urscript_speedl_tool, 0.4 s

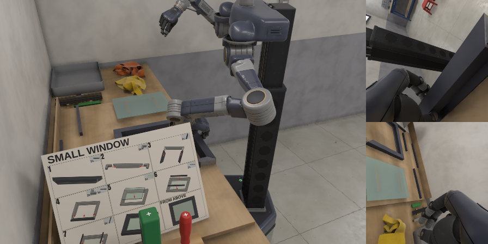R -97 416 1624, -42 90 9, -48 -14 -87, 4, tips 15 37 124, 24 56 125, 6 57 125, -10 40 66, -21 39 60. L 53 709 1053, -14 89 43, -95 0 -32, 24, tips 15 -27 124, 23 -66 126, 6 -66 125, -10 -43 56, -22 -41 51. Base. Camera 749, 0 51 86, 100 1 0

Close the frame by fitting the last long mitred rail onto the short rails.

speedl(in_tool([0.000, 0.000, 0.001, 0.00, 0.00, 0.00]), a=5) # right
rq_move(243) # right
set_thumb([0.000, 0.000, 0.000]) # right
set_index([0.000, 0.000, 0.000]) # right
set_middle([0.000, 0.000, 0.000]) # right
set_ring([0.000, 0.000, 0.000]) # right
set_little([0.000, 0.000, 0.000]) # right
speedl(in_tool([0.002, 0.068, -0.001, 0.01, 0.00, 0.00]), a=5) # left
rq_move(230) # left
set_thumb([0.000, 0.000, 0.000]) # left
set_index([0.000, 0.000, 0.000]) # left
set_middle([0.000, 0.000, 0.000]) # left
set_ring([0.000, 0.000, 0.000]) # left
set_little([0.000, 0.000, 0.000]) # left
set_base([0.000, 0.000, 0.000])
